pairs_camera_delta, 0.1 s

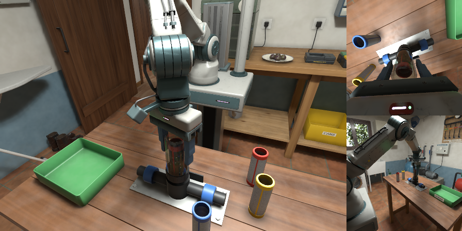R 8 86 457, 6 85 52, -74 -31 59, 64. Base. Camera 457, -5 -85 -53

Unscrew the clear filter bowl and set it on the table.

position x=+0 y=+0 z=+0 rotation rx=+1.9 ry=+23.9 rz=+14.5 | base forward=+0 left=+0 turn_left=+0.0
